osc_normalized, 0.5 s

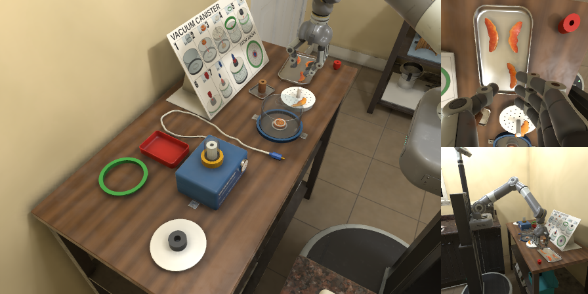R 528 -328 64, 5 1 -100, -99 -9 -5, 32, tips 0 -45 176, 30 11 178, 0 10 178, -30 11 178. Base. Camera 246 751 776, 35 -59 -73, -86 -51 0

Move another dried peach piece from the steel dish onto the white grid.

[0.009, -0.046, -0.214, 0.000, 0.000, 0.000, 0.57, 0.000, 0.000, 0.000, 0.000, 0.000, 0.000, 0.000, 0.000, 0.000, 0.000, 0.000, 0.000, 0.000, 0.000, 0.000]
